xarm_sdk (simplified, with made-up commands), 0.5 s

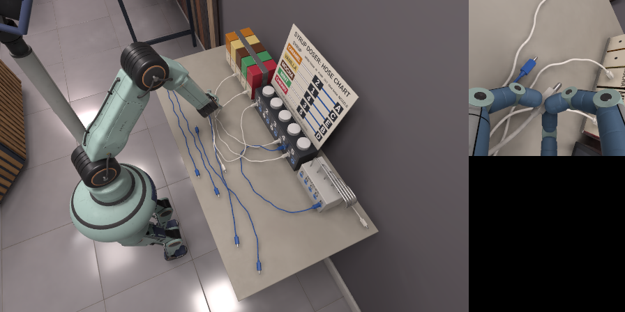R 487 278 91, 26 65 -71, 93 2 36, 8, tips 0 -15 133, 6 3 128, -11 10 134. Base. Camera 246 -564 1086, 20 45 -87, 91 -40 -1
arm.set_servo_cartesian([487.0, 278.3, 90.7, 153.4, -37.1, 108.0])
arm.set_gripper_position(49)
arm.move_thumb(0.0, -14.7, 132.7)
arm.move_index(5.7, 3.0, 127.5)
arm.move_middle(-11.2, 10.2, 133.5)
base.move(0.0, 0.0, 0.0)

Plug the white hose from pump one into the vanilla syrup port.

arm.set_servo_cartesian([495.4, 318.4, 145.0, 146.2, -43.4, 92.4])
arm.set_gripper_position(0)
arm.move_thumb(0.0, -6.9, 127.6)
arm.move_index(4.7, 2.9, 128.5)
arm.move_middle(-1.5, 0.3, 124.5)
base.move(0.1, 0.2, 0.0)
